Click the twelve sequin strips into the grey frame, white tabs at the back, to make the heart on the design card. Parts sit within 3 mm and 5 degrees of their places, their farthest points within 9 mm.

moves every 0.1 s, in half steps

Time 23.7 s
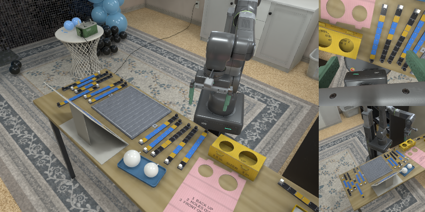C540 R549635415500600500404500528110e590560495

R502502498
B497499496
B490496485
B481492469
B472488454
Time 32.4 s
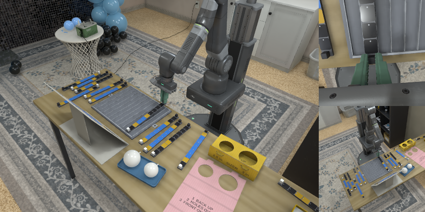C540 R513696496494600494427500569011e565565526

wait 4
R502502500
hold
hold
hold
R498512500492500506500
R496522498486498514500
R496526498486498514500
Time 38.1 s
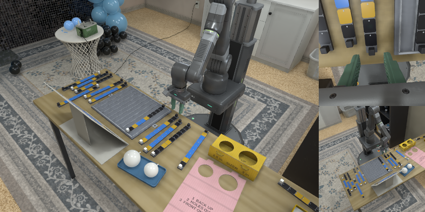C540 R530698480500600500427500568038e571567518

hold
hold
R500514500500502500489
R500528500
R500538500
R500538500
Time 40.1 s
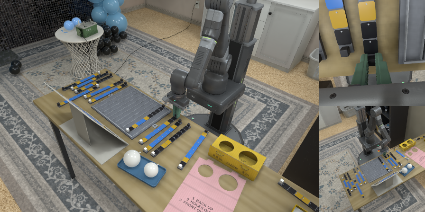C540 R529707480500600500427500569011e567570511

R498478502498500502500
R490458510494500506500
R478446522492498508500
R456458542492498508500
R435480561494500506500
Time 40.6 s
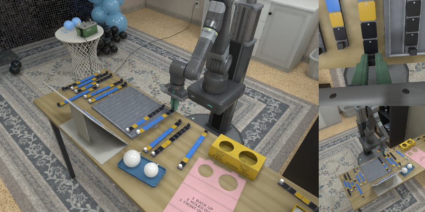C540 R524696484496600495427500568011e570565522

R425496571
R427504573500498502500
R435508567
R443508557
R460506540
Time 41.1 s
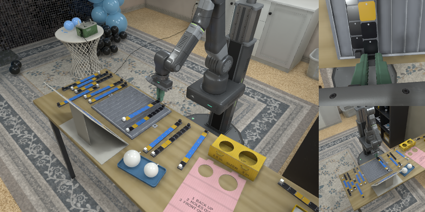C540 R506696502495600493426500567011e562566527

R476504526
R490502512
hold
hold
R500514498502500498500
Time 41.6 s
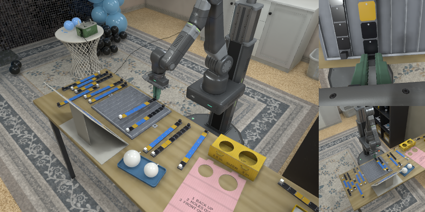C540 R503697505494600494426500567011e560566528

R498526498504500496500
R498530498506500496500
R500528500504500496500
R502522500
R502516502
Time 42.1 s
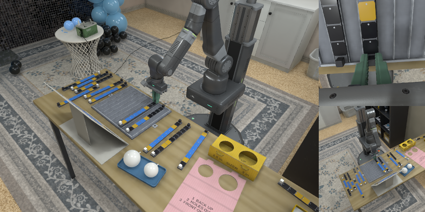C540 R502704504498600497426500567011e554570523

R504508502
R504506504502500498500
R502504502504500498500
R500502502504498496510
R500502502504498498506
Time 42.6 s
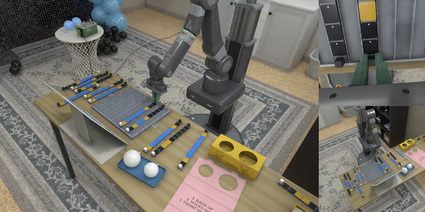C540 R503704505500600500426500568011e552571522

hold
R502502500500498500500
hold
hold
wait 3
R490494490
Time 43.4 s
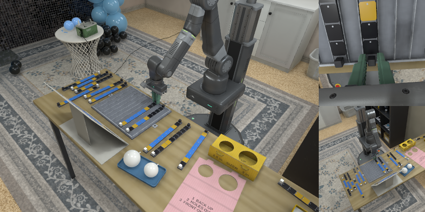C540 R503704505500600500426500567017e552571522

R476488476
R456488454500502500500
R439492433500502500483
R431496423500502500500
R431500425
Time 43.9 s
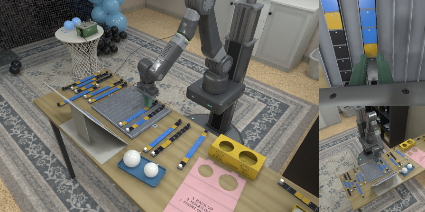C540 R490702491500600500426500568004e547575516

R445508441
R464516460
R484518480
R496520494
R500520502
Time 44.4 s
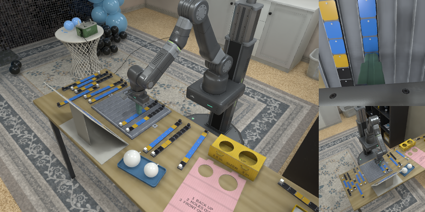C540 R481705482500600500427500568000e540582509

R502520502500502500500
R502528502
R502534502
hold
hold
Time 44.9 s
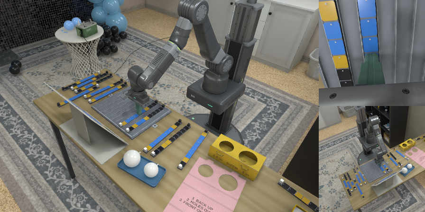C540 R481705482500600500427500568000e539582509

R502514502
R506492502500500500538
R526468496
R554450491
R582460483500498500500
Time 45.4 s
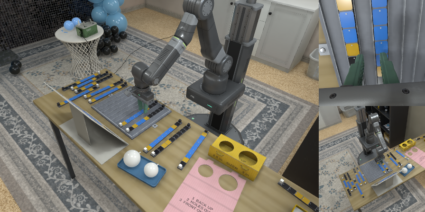C540 R488698480500600500427500568036e546578511

R598482477
R604498475500498500500
R606502477
R606504477500498500500
R604504477
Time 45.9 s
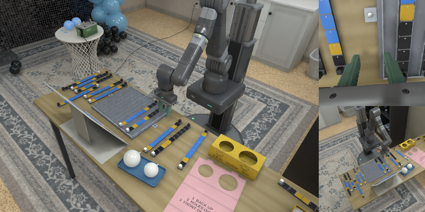C540 R516697473499600500425499567038e562571512

R596504477500498498500
R584502481498498498500
R562502487
R538502492
R516502496
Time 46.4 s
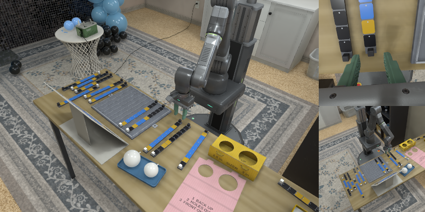C540 R533698469500600500425500566038e572568513

R504502500500498500500
hold
hold
R500514500500500500489
R500526500
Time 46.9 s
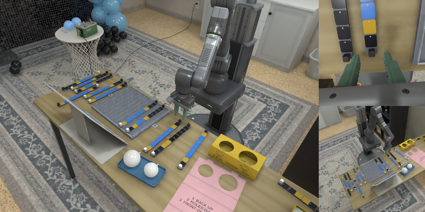C540 R533699469500600500424500565038e572569512

R502536502
R502538502
R500532502
R500520502
hold
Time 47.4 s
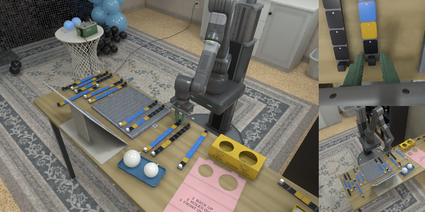C540 R533707469500600500424500565027e569572506

R502504500
R500502500500500500473
hold
hold
hold
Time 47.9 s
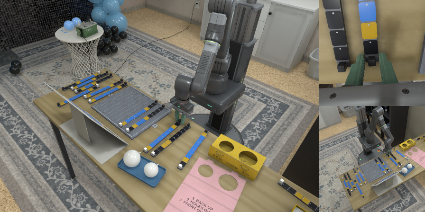C540 R533707469500600500424500565013e569572506

hold
hold
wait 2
R502490502
R498474504498500502500
R486454514492500506500
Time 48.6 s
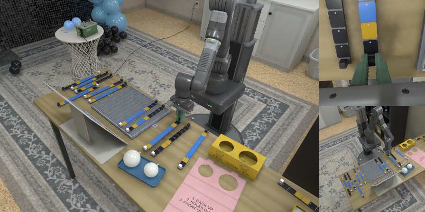C540 R533703470499600499424500565011e570571508

R472444532490502508500
R451458556492502508500
R435482573496502506500
R427498583
R427504585
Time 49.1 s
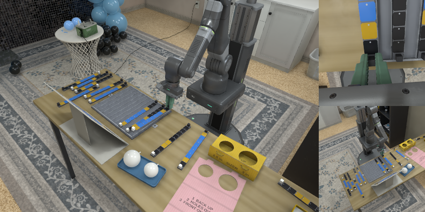C540 R518695486494600494425500566011e569566522

R427506585
R429508583500502500500
R433506579
R441506569
R458504550
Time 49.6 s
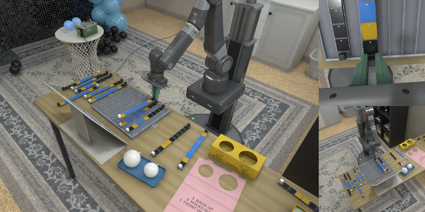C540 R500696506495600493426501567011e559567528

R474504532
R488502516
hold
hold
hold
R502514498502502498500
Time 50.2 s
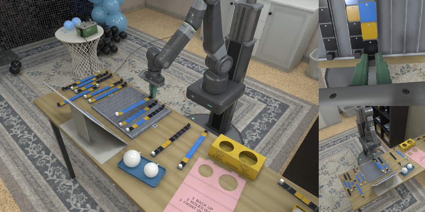C540 R498697509495600494426500567011e557567529

R500526498504500496500
R500532498506500496500
R500530498
R502522500502500498500
R502514500
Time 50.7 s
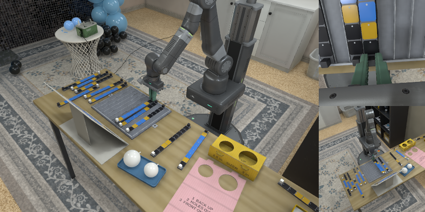C540 R498703509498600498426500567011e551570525

R504508502
R504506504502500500500
R504504504502500498500
R502502500504500496510
R502502500504500496506
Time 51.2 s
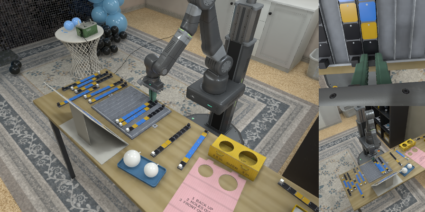C540 R498704509499600499426500568011e550571524

hold
hold
hold
hold
hold
hold
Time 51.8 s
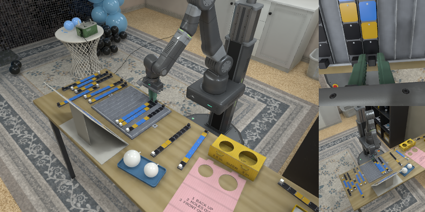C540 R498705509500600500426500567017e549571524

R490494490
R476488476
R456488452
R441490433500500500483
R431494425500502500500
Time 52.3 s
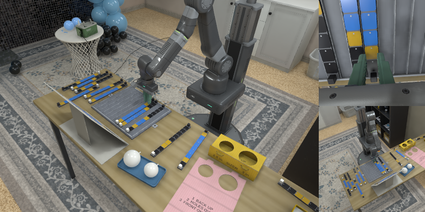C540 R489702500500600500426500567017e546574520

R431500427
R445510441
R464516460
R482518480
R496520494
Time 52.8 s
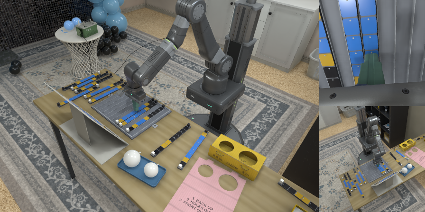C540 R477704486501600501427500568000e538582512

R502520500
R502520502
R502526502500502500500
R502534502
hold
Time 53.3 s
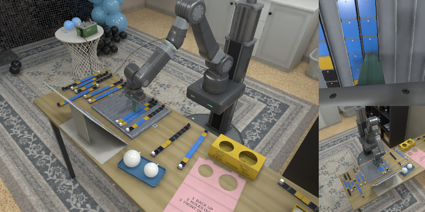C540 R476705486500600500427500568000e537583511

hold
R502514502
R506490500500502500538
R524464486500506500500
R546444470500514500500
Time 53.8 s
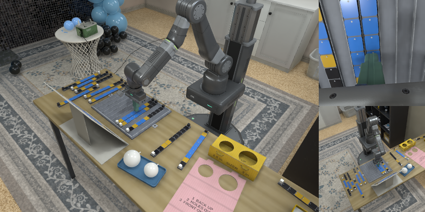C540 R478702485500600500428500570000e540581512

R570456455500520500500
R587474445500524500500
R593484439500526500500
R593486437500528500500
R593488437498528500500
